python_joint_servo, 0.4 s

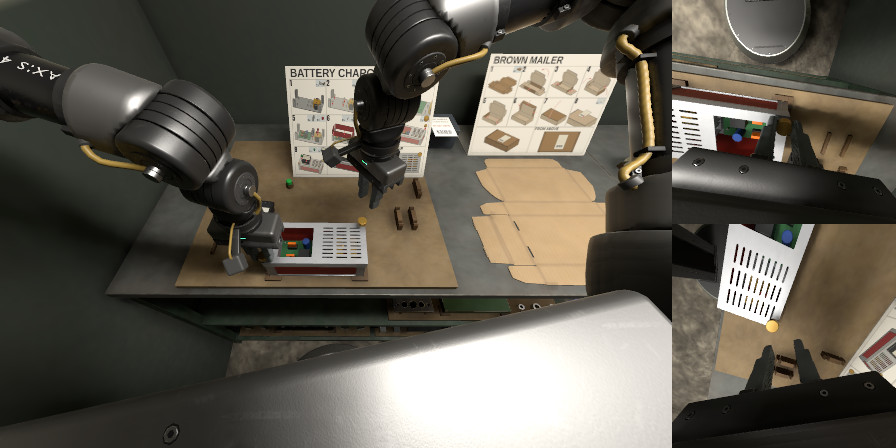R joints 121 22 -110 122 -68 20 77, 435 -147 168, 0 0 -100, 92 38 0, 28. L joints 112 12 -104 132 -68 10 -166, 367 94 116, 0 0 -100, 27 96 0, 20. Torso joints 718. Base. Head -11 55. Camera 121 -13 543, 56 -11 -82, -19 -98 0
right.servo_j([2.113, 0.378, -1.927, 2.138, -1.179, 0.347, 1.344])
right.gripper.move(0.028)
left.servo_j([1.962, 0.213, -1.822, 2.312, -1.192, 0.168, -2.901])
left.gripper.move(0.020)
torso.move(0.718)
base.move(0.000, 0.000, 0.000)
head.move(-0.192, 0.960)

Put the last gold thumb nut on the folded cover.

right.servo_j([2.124, 0.369, -1.946, 2.150, -1.154, 0.343, 0.702])
left.servo_j([1.957, 0.209, -1.825, 2.310, -1.192, 0.162, -2.899])
left.gripper.move(0.014)
torso.move(0.719)
